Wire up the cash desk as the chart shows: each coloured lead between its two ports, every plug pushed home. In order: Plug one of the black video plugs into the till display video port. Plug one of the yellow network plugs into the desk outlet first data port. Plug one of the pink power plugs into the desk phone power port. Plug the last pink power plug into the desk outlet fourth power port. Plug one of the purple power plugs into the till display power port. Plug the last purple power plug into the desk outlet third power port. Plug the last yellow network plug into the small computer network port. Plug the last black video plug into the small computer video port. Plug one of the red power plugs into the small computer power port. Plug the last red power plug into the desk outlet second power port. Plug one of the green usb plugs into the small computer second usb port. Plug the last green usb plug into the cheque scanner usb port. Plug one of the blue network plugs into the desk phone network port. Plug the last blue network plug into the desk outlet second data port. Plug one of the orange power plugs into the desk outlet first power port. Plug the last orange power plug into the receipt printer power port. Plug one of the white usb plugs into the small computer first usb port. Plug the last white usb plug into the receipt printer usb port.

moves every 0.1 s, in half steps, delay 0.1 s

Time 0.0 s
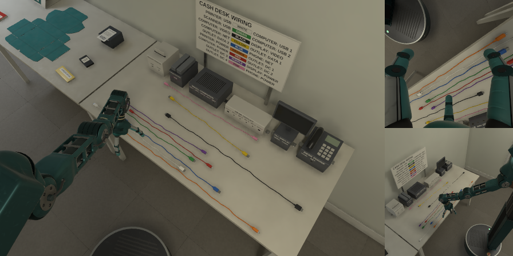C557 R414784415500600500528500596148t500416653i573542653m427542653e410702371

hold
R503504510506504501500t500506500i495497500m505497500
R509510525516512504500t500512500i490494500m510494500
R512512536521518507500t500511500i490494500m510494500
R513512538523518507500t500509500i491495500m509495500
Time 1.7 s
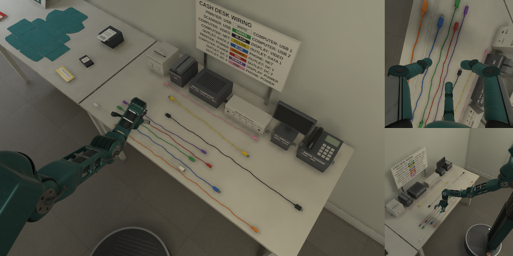C557 R428784444502583556573460556060t500455653i530517653m470517653e420711362

R535482527521524507500t500513499i495497499m505497499
R537480525522524505500t500513499i497498499m503498499
R537478523522524505500t500506498i492495497m508495497
R540478519521524507500t500517493i475485487m525485487
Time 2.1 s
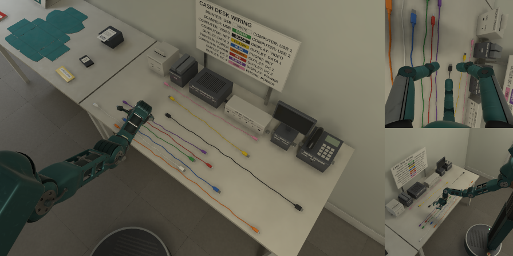C557 R436780450509574567583457536037t500471652i522513652m478513652e422713358

R542476519521524507500t500503501i501500501m499500501
R542474516521524507500t500509498i492496496m508496496
R545474512523526507500t500495504i513508506m487508506
R547472510521526507500
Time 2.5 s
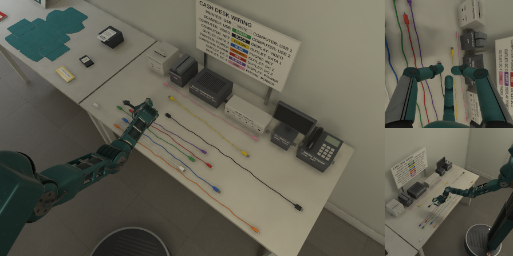C557 R445774454519564575590458514014t500480650i511507648m489507648e424716355

R547472508521526507500
R548470506521524509500
R548472502521524509500
R553470499521526507500
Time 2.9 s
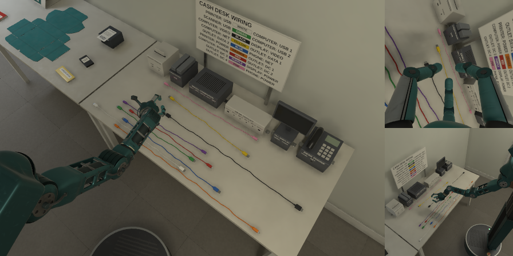C557 R456768456529553579592463491032t500475653i521512652m479512652e425719351

R551470494521526509500
R551468492521526509500
R552470488519526508500
R552470487519526508500
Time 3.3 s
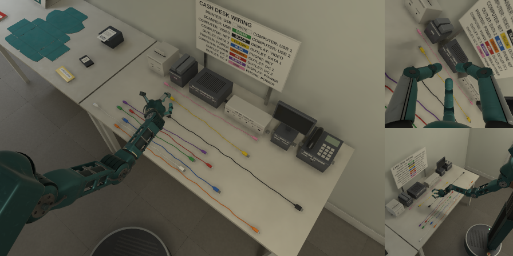C557 R467761455542544580591472468033t500475653i521512652m479512652e426721347

R554468485521526509500
R553470481521526509500
R553470477519526508500
R552470472519526508500
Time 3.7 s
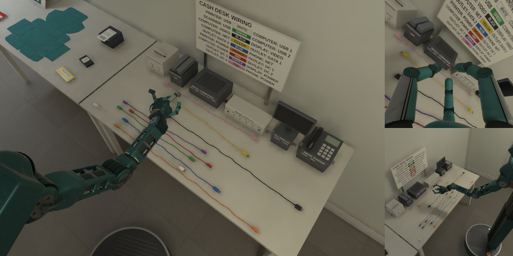C557 R477755451552537577585482450033t500475653i521512652m479512652e427723343

R550472470521526511500
R553474466521526511500
R551474464521526511500
R551476462519524508500
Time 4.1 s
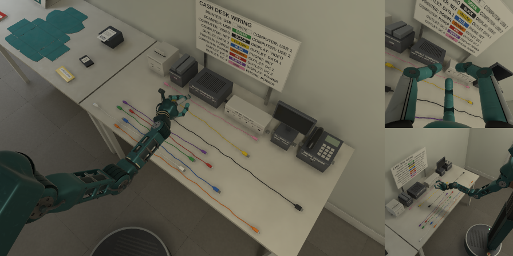C557 R489749445564530571575497434033t500475653i521512652m479512652e427725339

R536480472515518506500
R518490486
hold
hold
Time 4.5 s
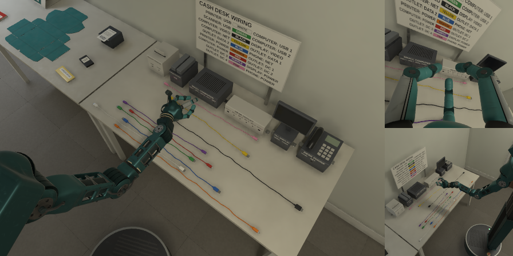C557 R497745439571527565566508425033t500475653i521512652m479512652e427727336

hold
hold
R518492482507510505500
R539482463517522510500
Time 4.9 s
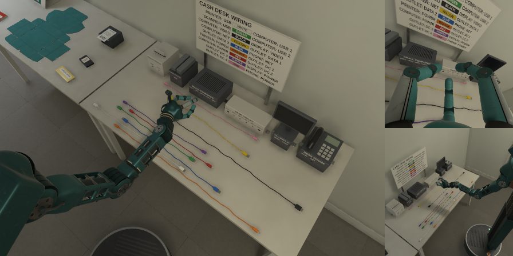C557 R497745439571527565565508425033t500475653i521512652m479512652e427727336

R547478452521526513500
R545478449521524511500
R545482449521524511500
R543482449521524511500
